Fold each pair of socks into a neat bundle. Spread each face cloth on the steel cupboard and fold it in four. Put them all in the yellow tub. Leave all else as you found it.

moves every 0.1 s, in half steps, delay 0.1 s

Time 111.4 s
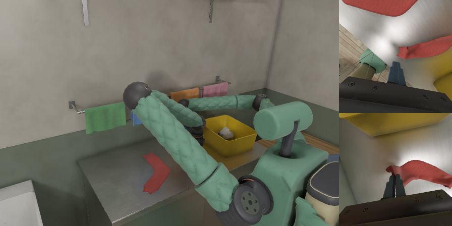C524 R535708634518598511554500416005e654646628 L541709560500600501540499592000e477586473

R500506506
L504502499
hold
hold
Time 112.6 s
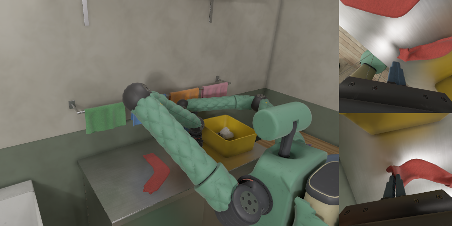C524 R535709635518598511554500416005e654646628 L541709561500600501539500592000e477586473

hold
hold
L505506506500498500510
R500502497 L511516515500496500523
R500508497 L515528525500494500500
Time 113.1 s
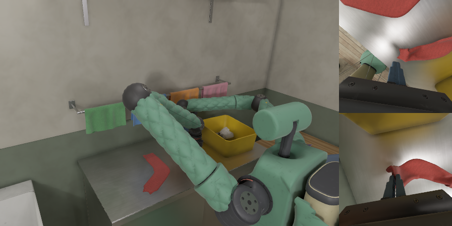C524 R535709635518598511554500416005e654646628 L541710562500600500539500592000e477587476

R499512499 L517538530500492500535
R499516499 L517544530500492500500
R499518499 L514548527500492500511e507552567
R497522497 L512550522500494500500e506554563
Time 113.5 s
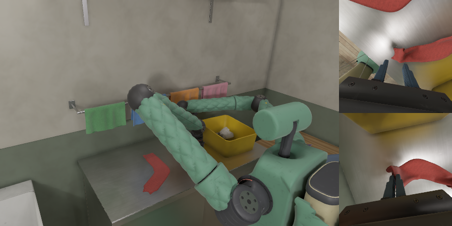C524 R535711635518598511554500416005e654647628 L544717568500600500534500594039e480590484

R497524497 L509550519e502558558
R497528500 L508556514
R496530501 L508554512
R496528501 L504544507
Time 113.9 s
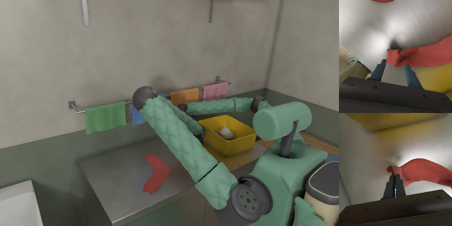C524 R535717636518598511554500416005e653650628 L546729573500600499532501595050e483595493

R497520500 L501530501
R500510497 L501516499
hold
hold
